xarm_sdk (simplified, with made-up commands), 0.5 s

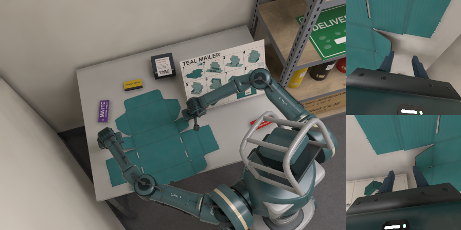R 519 7 858, 19 -9 -98, 32 95 -3, 49. L 651 401 860, 22 -4 -98, 32 95 4, 49. Base. Camera -62 430 2324, 40 -21 -89, -60 -80 -8
right.set_servo_cartesian([519.4, 6.9, 858.2, -178.3, 12.0, 161.9])
right.set_gripper_position(380)
left.set_servo_cartesian([650.7, 401.4, 859.6, 177.8, 12.5, 160.6])
left.set_gripper_position(375)
base.move(0.0, 0.0, 0.0)

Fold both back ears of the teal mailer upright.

right.set_servo_cartesian([525.4, 26.2, 871.8, -178.9, 11.8, 161.7])
right.set_gripper_position(391)
left.set_servo_cartesian([645.0, 381.3, 871.0, 178.5, 12.4, 160.6])
left.set_gripper_position(385)
